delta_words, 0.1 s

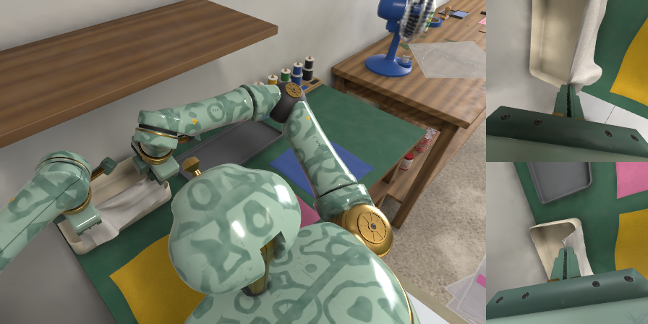R -219 545 528, -30 90 33, 62 44 -65, 3. L -347 546 404, -31 89 33, 61 45 -65, 3. Base. Camera 1480, 0 69 72, 100 0 0

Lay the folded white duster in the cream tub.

R left 13 down 10 away 13 tipnear 1 tipright 1 open 1 L left 13 down 10 away 13 tipnear 1 tipright 1 open 1 B500500500
